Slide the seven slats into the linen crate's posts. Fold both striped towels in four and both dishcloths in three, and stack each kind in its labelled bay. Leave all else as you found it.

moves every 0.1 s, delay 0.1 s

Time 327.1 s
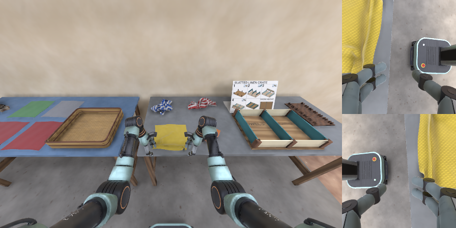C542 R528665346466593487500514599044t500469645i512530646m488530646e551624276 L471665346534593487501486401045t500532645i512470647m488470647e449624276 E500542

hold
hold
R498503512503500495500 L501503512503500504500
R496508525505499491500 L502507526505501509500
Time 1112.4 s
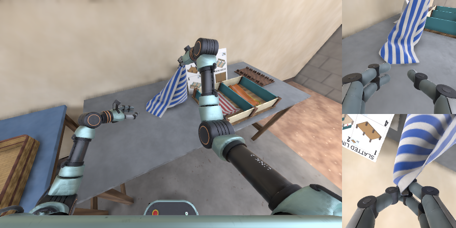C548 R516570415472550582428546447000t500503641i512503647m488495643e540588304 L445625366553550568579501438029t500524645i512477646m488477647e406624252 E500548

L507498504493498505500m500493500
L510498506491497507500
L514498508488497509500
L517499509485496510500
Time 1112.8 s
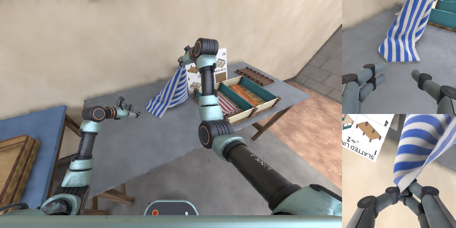C548 R516570415472550582428546447000t500503641i512503647m488495643e540588304 L448625368547561564581500441044t500531646i512470646m488470647e413625259 E500548

L519498511484496510500
L520499512484496511500
L521499512485496511500
L522500513485496511500
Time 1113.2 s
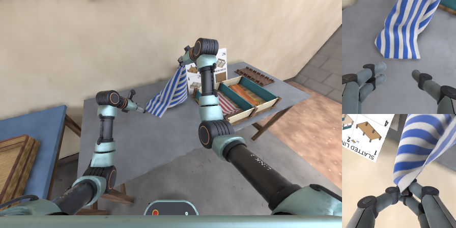C548 R516570415472550582428546447000t500503641i512503647m488495643e540588304 L456626373533580550584499445045t500531646i512470646m488470647e433622275 E500548

L523502513485496510500
L524505514485496510500
L525510516485496511500
L526514516486496511500
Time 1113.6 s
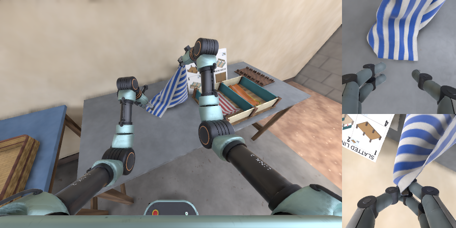C548 R516570415472550582428546447000t500503641i512503647m488495643e540588304 L465628379518593531587500450045t500531646i512470646m488470647e451612288 E500548

L525516515487496510500
L521516513489497508500
L516513509492498505500
L511509505495498503500
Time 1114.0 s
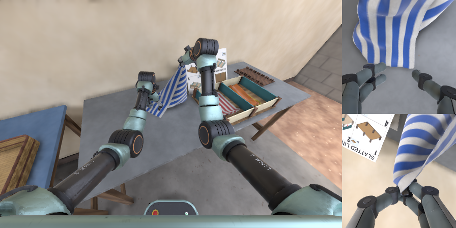C548 R516570415472550582428546447000t500503641i512503647m488495643e540588304 L475635385504599514589503454045t500531646i512470646m488470647e460597299 E500548

L506504502498499502500
hold
hold
hold
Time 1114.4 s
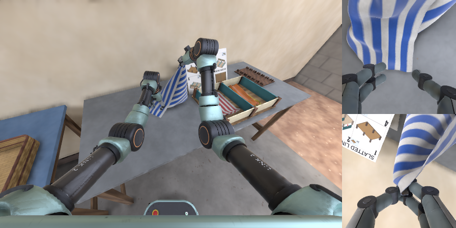C548 R516570415472550582428546447000t500503641i512503647m488495643e540588304 L477637386501599511589504455045t500531646i512470646m488470647e461591302 E500548

hold
L500504500
L500508500499500500500
L500514502497500500500
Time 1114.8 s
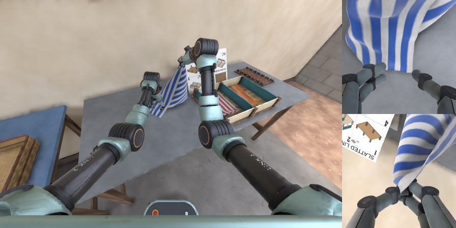C548 R516570415472550582428546447000t500503641i512503647m488495643e540588304 L477638386501599510589504455045t500531646i512470646m488470647e461591302 E500548

L501519502497500501500
L501521501497500501500
L501520500
L499515500
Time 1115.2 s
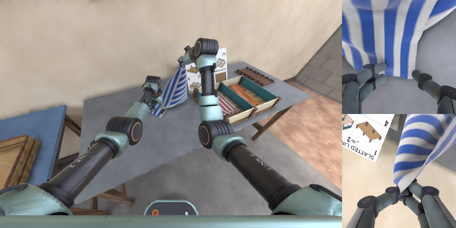C548 R516570415472550582428546447000t500503641i512503647m488495643e540588304 L477646387500600505589503455045t500531646i512470646m488470647e460585305 E500548

L499511499500500500500
L500505499
L500501499
hold
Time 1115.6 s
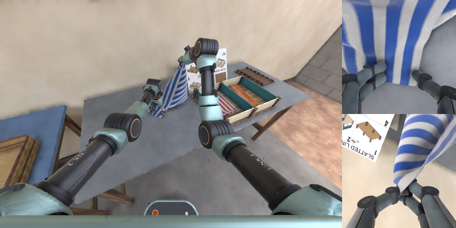C548 R516569415472550582428546447000t500503641i512503647m488495643e540588304 L477650387500600505589502455045t500531645i512470646m488470647e460582307 E500548

hold
Lt500499500i500501500m500502500
L500502498t500490500i500509500m500510500
Lt500488500i500511500m500512500
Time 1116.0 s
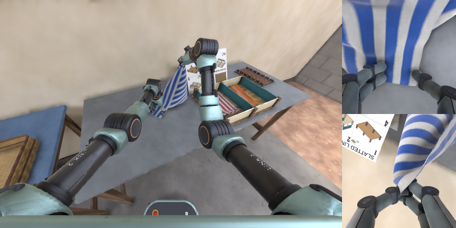C548 R516570415472550582428546447000t500503641i512503647m488495643e540588304 L477650387500600506589502455043t500531645i512470646m488471647e460582307 E500548

Lt500488500i500511500m500511500
L499502498500500501500t500495498i500504499m500505498
Lt500483494i500513496m500514496
Lt500474488i500521492m500521492
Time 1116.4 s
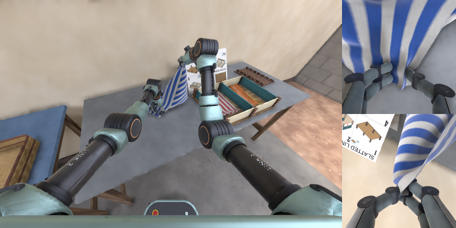C548 R516570415472550582428546447000t500503641i512503647m488495643e540588304 L477651387500600506589503455020t500518644i512481646m488482646e460582307 E500548

L500501499501500501500t500475488i500520492m500520492
Lt500487494i500513496m500513495
Lt500493498i500507499m500508498
L500499498500500501500t500499501i500503501m500504500
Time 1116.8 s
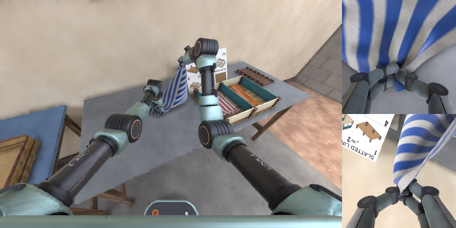C548 R516569415472550582428546447000t500503641i512503647m488495643e540588304 L477651387499600506589504455000t500504640i512492643m488492643e460583307 E500548

Lt500501501i500501500m500502500
L500500499501500501500t500502502i500500501m500501501
Lt500503502i500499501m500500501
Lt500504502i500498501m500499501
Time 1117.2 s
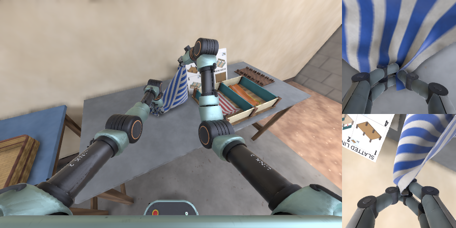C548 R516569415472550582428546447000t500503641i512503647m488495643e540588304 L477651387498600507589505455000t500506642i512492644m488492644e460583306 E500548

Lt500503502i500498501
Lm500498501
Lt500503502i500498501
Li500498501
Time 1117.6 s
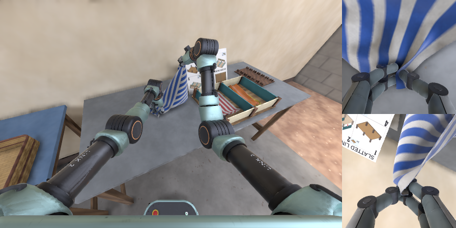C548 R516570415472550582428546447000t500503641i512503647m488495643e540588304 L477651387497600507589506455000t500508643i512490645m488492645e460584306 E500548

Lm500498501
hold
hold
hold
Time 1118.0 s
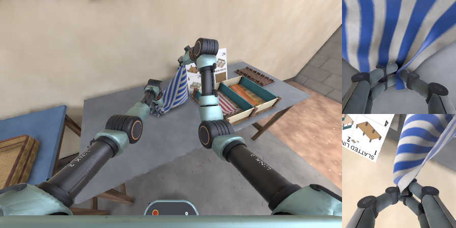C548 R516570415472550582428546447000t500503641i512503647m488495643e540588304 L477651388497600507589506455001t500509644i512490646m488492645e460584306 E500548

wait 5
Lt500496499i500504499m500504499
Lt500486493i500512495m500511495
Lt500477487i500519491m500519491
Lt500477486i500519490m500520490
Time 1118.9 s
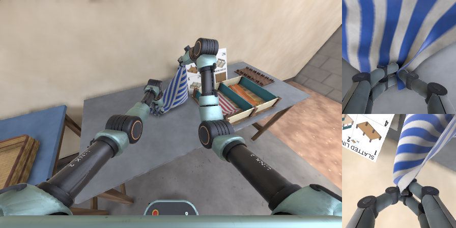C548 R516570415472550582428546447000t500503641i512503647m488495643e540588304 L477651387497600507589506455000t500506643i512492645m488493645e460584306 E500548

hold
Lt500478486
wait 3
L500493498
L500486498
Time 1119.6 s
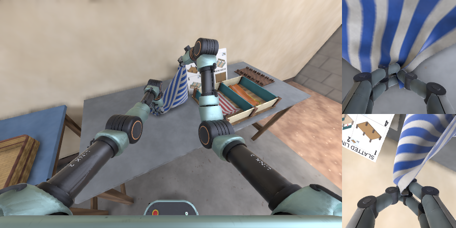C548 R516569415472550582428546447000t500503641i512503647m488495643e540588304 L477651387497600507589506455000t500505643i512494645m488494645e460584306 E500548

L501482498i500518491
L500481498
L500481499
L500483499
